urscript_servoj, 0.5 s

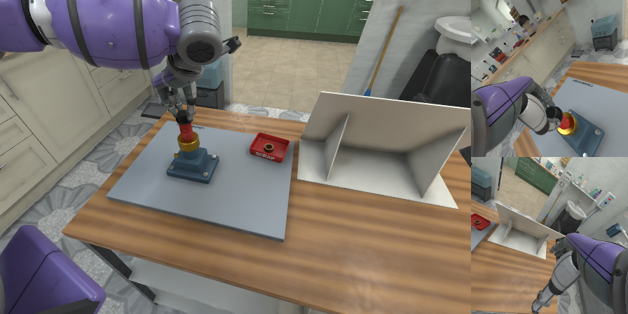R joints 116 56 -46 127 -100 111 -119, 428 -202 1181, 0 0 -100, 100 0 0, 96, tips 15 -12 123, 21 106 124, 4 106 125, -13 107 122. L joints 145 63 -121 112 70 -103 124, 471 377 1015, -1 0 -100, -17 -99 0, 23, tips 19 -28 124, 23 -66 125, 6 -64 125, -10 -43 56. Torso joints 424. Base. Head 31 45. Camera 159 42 1308, 61 37 -71, 52 -86 0
servoj([2.0193, 0.9842, -0.7959, 2.2201, -1.7415, 1.9311, -2.0756]) # right
rq_move(0) # right
set_thumb([0.015, -0.012, 0.123]) # right
set_index([0.021, 0.106, 0.124]) # right
set_middle([0.004, 0.106, 0.125]) # right
set_ring([-0.013, 0.107, 0.122]) # right
servoj([2.5323, 1.0939, -2.1103, 1.9586, 1.2179, -1.7916, 2.1723]) # left
rq_move(195) # left
set_thumb([0.019, -0.028, 0.124]) # left
set_index([0.023, -0.066, 0.125]) # left
set_middle([0.006, -0.064, 0.125]) # left
set_ring([-0.010, -0.043, 0.056]) # left
set_torso([0.424])
set_base([0.000, 0.000, 0.0000])
set_head([0.5437, 0.7832])

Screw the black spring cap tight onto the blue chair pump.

servoj([2.0198, 0.9843, -0.7954, 2.2213, -1.7407, 1.9316, -2.0745]) # right
servoj([2.5810, 1.1283, -2.0863, 1.9859, 1.2141, -1.8065, 2.0738]) # left
rq_move(146) # left
set_thumb([0.017, -0.016, 0.124]) # left
set_index([0.023, -0.077, 0.125]) # left
set_middle([0.006, -0.076, 0.125]) # left
set_ring([-0.010, -0.041, 0.060]) # left
set_base([0.000, 0.000, 0.0001])
